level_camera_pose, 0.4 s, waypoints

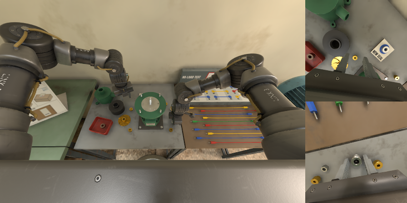R 145 652 287, 0 100 0, 0 0 -100, 42. L -181 546 416, -5 99 11, 91 0 42, 41. Base. Head 0 55. Camera 667, 0 82 57, 100 0 0
R536663322500600500500500400042 L455637354495599511591500542041 B500500500 E500500

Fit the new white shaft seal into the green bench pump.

L473637372502598518600499491041
